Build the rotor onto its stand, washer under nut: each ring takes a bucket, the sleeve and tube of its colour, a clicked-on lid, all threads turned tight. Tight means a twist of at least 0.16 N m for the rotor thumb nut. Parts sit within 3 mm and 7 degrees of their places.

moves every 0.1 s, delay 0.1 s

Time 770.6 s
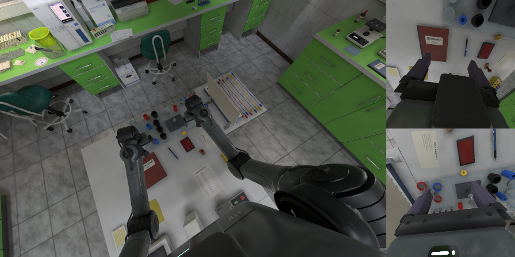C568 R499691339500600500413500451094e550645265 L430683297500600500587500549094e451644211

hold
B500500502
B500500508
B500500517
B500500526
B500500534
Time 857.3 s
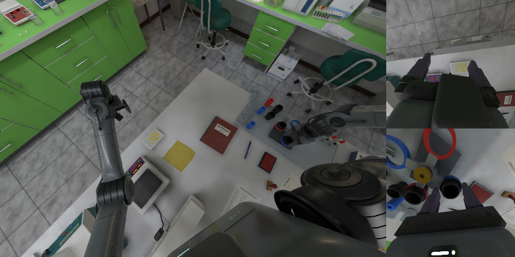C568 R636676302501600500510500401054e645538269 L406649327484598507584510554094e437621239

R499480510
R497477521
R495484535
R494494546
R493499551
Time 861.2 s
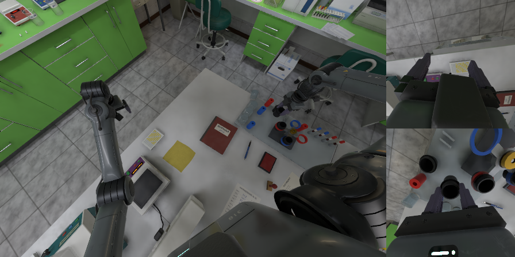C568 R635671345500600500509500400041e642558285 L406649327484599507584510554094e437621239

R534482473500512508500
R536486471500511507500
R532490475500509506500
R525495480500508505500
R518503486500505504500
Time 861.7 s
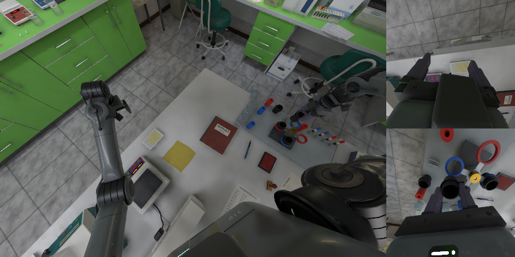C568 R653661331486599502488500401041e645543272 L406650326484599507584510554094e437621239

R513510491500503502500
R506512496
R502510499
hold
R500501500
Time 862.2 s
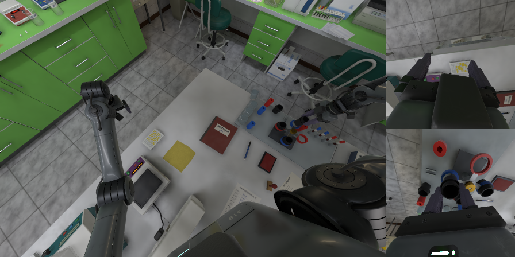C568 R658666327484599502484500401041e646545272 L406649327484599507584510554094e437621239

hold
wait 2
R500502501
R499505501
R499506501
R500505500
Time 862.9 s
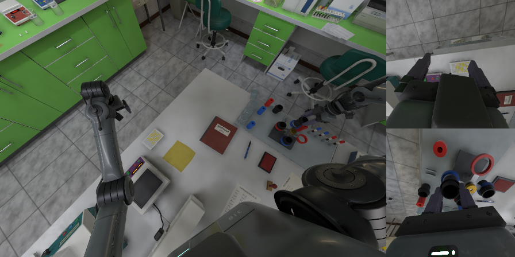C568 R657667327484599503484500401041e646546273 L406649327484598507584510554094e437621239

R501505500500500499500
R501505500500500498500
R499505500499500496500
R497505500498500493500
R497505501498500491500
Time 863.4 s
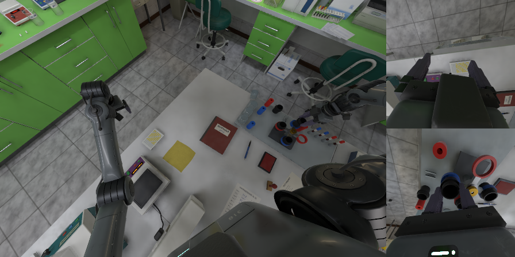C568 R657670327487599502484500401041e646547274 L406649327484599507584510554094e437621239

R496506501499500492500
R497508500499500494500
R498509500499500496500
R500509500500500498500
R500508500
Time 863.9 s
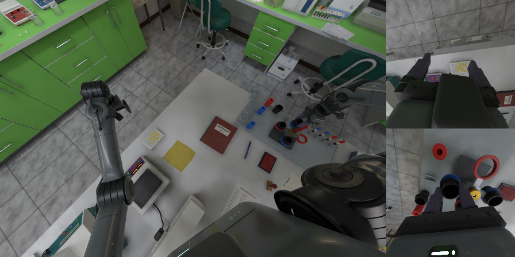C568 R656674328500600500484500401041e645549276 L406649327484598507584510554094e437621239

R500506500
R500505500500500500513
hold
R500500500
hold
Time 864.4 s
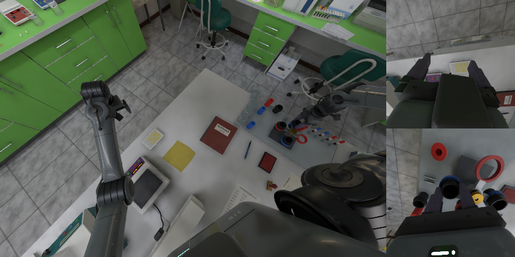C568 R656677328500600500484500401041e645551278 L406649327484598507584510554094e437621239

hold
hold
R500499500
R500494501
R499488502
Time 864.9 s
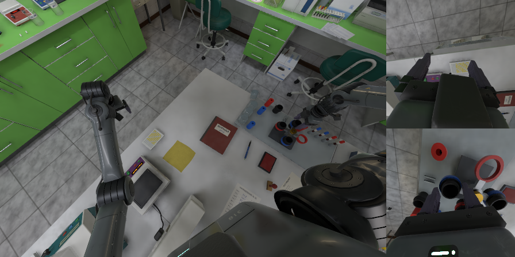C568 R656677328500600500484500401054e645551277 L406649327484599507584510554094e437621239

R498482509
R495479517
R491488530
R488499541
R486506546
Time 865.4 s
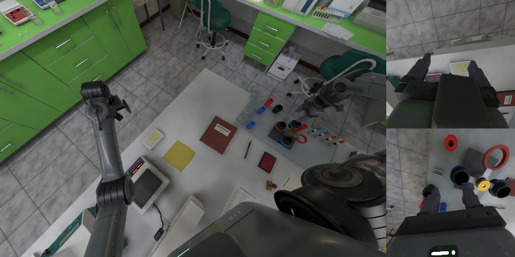C568 R652669340500600500484500401054e644554281 L406650327484598507584510554094e437621239

R486509547
R487514543
R489518536
R492522523
R496523511
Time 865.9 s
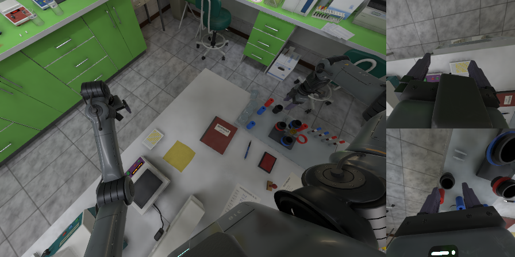C568 R646676360500600500484500401054e637574293 L406649327484598507584510554094e437621239

R500518504
R501511502
R501505501
hold
hold
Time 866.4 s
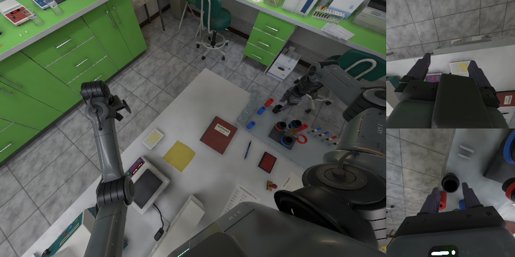C568 R646683362500600500484500401054e632582297 L406649327484598507584510554094e437621239

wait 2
R500504500
R500509500
R499514500
R500516500500500500478
R500513500
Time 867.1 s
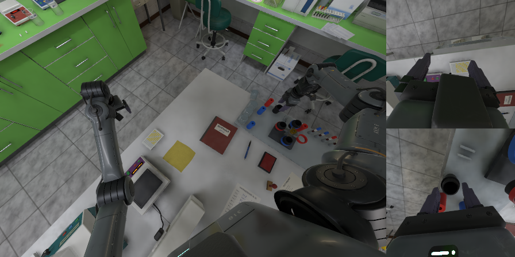C568 R646687362500600500484500401054e631585298 L406649327484599507584510554094e437621239

R500508500
hold
hold
hold
hold
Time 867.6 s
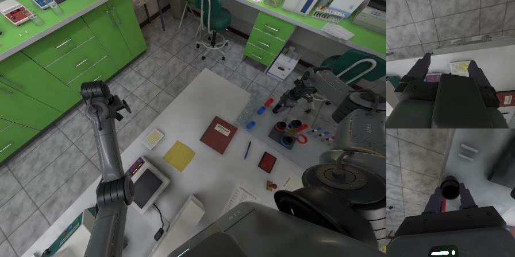C568 R646691362500600500484500401041e629587299 L406649327484598507584510554094e437621239

hold
R500499500
R500494500
R500486500
R501474499
R502463496
R504457489
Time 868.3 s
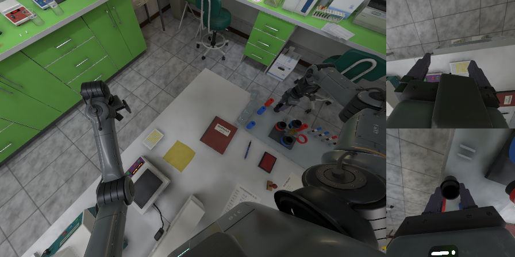C568 R646684362500600500484500401041e632583297 L406649327484598507584510554094e437621239

R505456482500500501500
R508460472500500502500
R510467464500500503500e517447469
R511478457500500505500e514455466
R511487453500500507500
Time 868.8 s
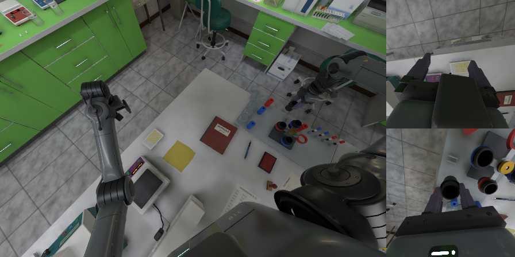C568 R649663350499600501484500401041e643558284 L406650327484599507584510554094e437621239

R512494451500500506500
R512498450501500505500
R512501450501500505500
R513502451500500505500
R512501455500500504500
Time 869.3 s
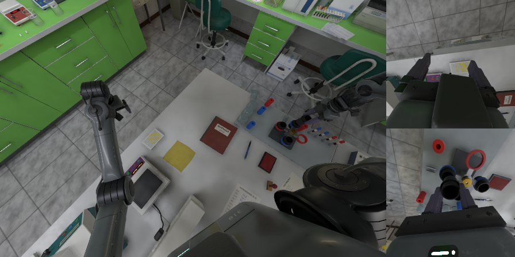C568 R656659320488599502484500401041e647539263 L406649326484599507584510554094e437621239

R510502461501500504500
R508509471
R505515481
R503514491
R501510498
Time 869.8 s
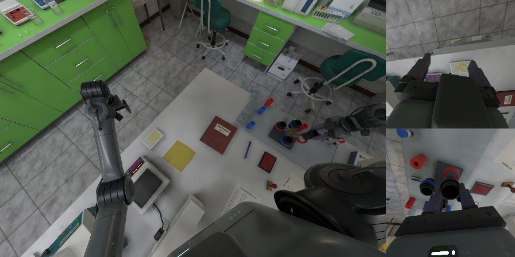C568 R660663305483599503484500401041e648537257 L406649327484599507584510554094e437621239

R500505501
hold
hold
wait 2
R500503500500500501500
R500506500501500501500
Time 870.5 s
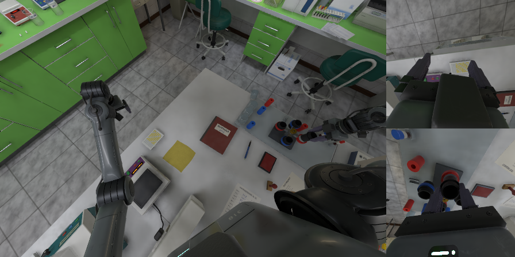C568 R661667304483598502484500401041e648539258 L406649327484598507584510554094e437621239

R500506500
R501505500
R501505500500500499500
R500505500500500498500
R499505500499500496500
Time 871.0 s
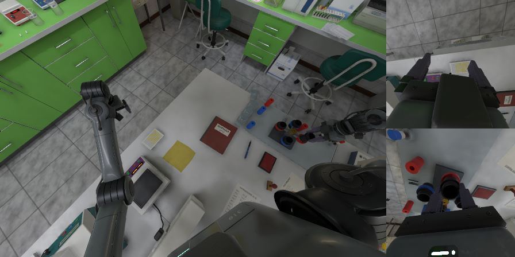C568 R661670304484599503484501401041e649541259 L406649327484598507584510554094e437621239

R498505501499500493500
R497505501499500491500
R497506500498500491500
R497508500499500494500
R498509501499500496500
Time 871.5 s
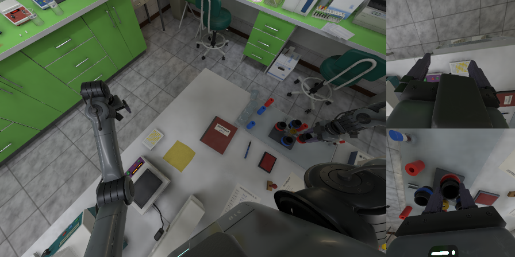C568 R659673304497600501484501401041e648541261 L406649327484598507584510554094e437621239

R499509500
R500508500
R501506500
R500505500500500500513
R500502501
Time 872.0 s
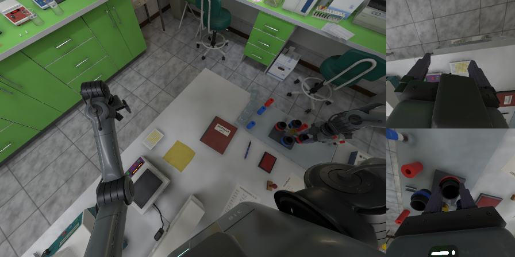C568 R659677304499600500484500401041e648544264 L406649327484598507584510554094e437621239

hold
hold
hold
hold
R500499500
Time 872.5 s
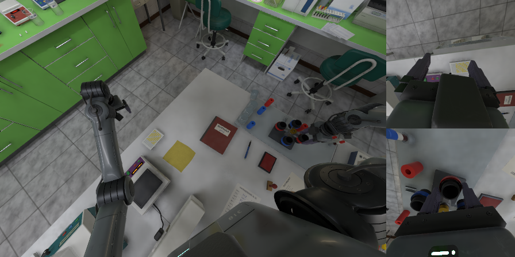C568 R659677305499600500484500401054e648544264 L406649327484599507584510554094e437621239

R500493500
R502487502500500500492
R507481508
R512480517
R521488528
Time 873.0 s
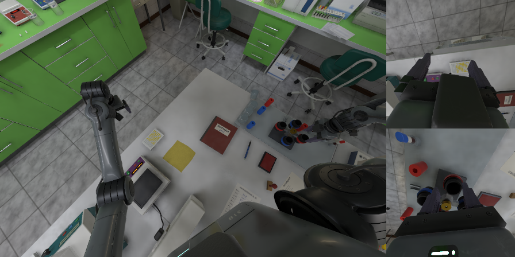C568 R662670308499600500484500401046e648541263 L406649327484599507584510554094e437621239

R527500537
R528510538500500499500
R524516534
R516521523
R509524512
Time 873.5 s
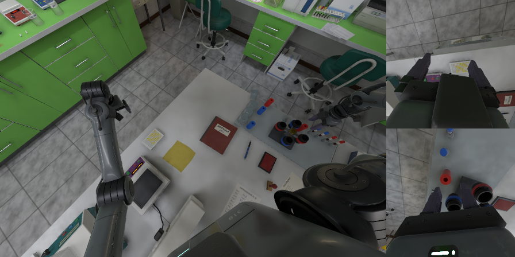C568 R674674325500600500484500401046e647551274 L406649327484598507584510554094e437621239

R504520504
R501513501
hold
hold
R500500500
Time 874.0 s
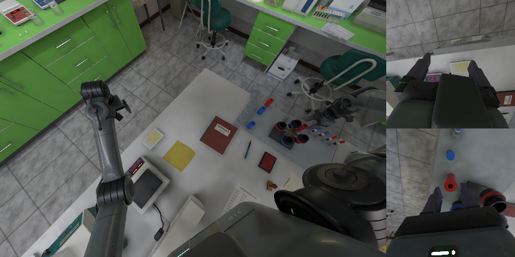C568 R676681327500600500484500401046e645559280 L406649327484598507584510554094e437621239

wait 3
R500504500
R500508500
R500512500
R500514500500500500479
R500511499
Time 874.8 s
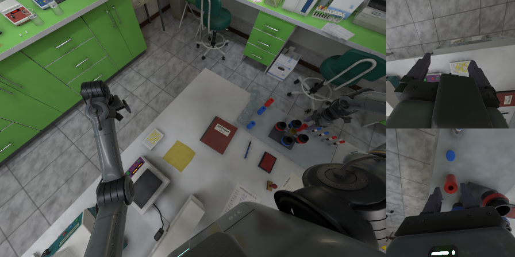C568 R676685327500600500484500401046e644562282 L406649327484599507584510554094e437621239

R500507500
R500503500
hold
hold
hold
R500501500500500500490
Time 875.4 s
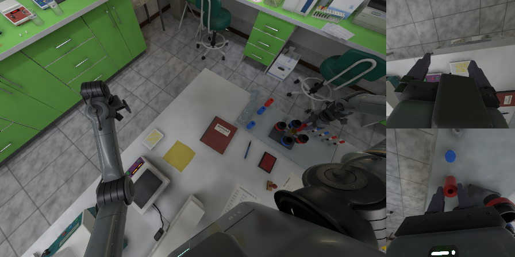C568 R676688327500600500484500401033e644563282 L406649327484599507584510554094e437621239

R500500500
R500494500
R500485500
R500470499
R498459497e507473479
R494453489500500502500
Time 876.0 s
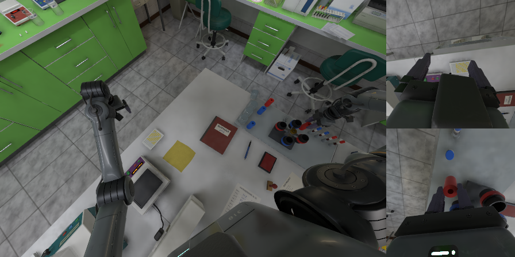C568 R676678327501600501484501401033e645558279 L406649327484598507584510554094e437621239

R487455480500500504500
R481462471500500507500
R477470465500500509500
R477478466500500508500
R480485471500500507500
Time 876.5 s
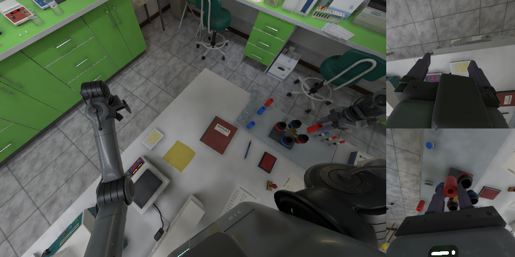C568 R667658313491600501484500401033e648540261 L406649327484599507584510554094e437621239

R485496479500500506500
R490506485
R495510492
R498509497
R499506500
